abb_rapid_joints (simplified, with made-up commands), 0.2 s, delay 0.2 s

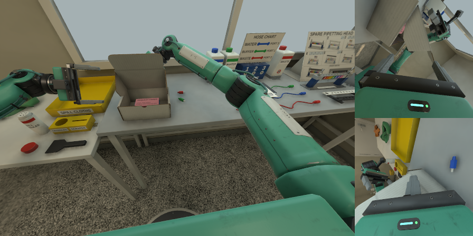R joints 90 10 -71 55 -58 75 14, 719 93 122, -14 78 -61, 42 -51 -75, 0. L joints 81 66 -73 98 -16 60 44, 578 229 168, 1 -99 -12, 49 -10 87, 109. Torso joints 477. Base. Head -8 44. Camera 137 -9 392, 71 -10 -70, -14 -99 0
T_ROB_R: MoveAbsJ [89.6,10.1,-71.3,54.7,-57.7,74.7,14.0], v10, fine, tool0;
T_ROB_R: g_MoveTo 0.0;
T_ROB_L: MoveAbsJ [81.2,66.0,-72.7,98.3,-16.2,59.9,44.2], v10, fine, tool0;
T_ROB_L: g_MoveTo 108.8;
Set_torso [477.1];
Set_base [0.0,0.0,0.0];
Set_head [-8.0,44.0];

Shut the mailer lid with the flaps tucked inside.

T_ROB_R: MoveAbsJ [89.3,4.1,-70.6,47.8,-56.3,76.0,11.7], v150, fine, tool0;
T_ROB_R: g_MoveTo 0.3;
T_ROB_L: MoveAbsJ [79.0,59.7,-71.5,93.3,-9.9,62.3,44.7], v150, fine, tool0;
Set_base [0.0,0.1,0.0];
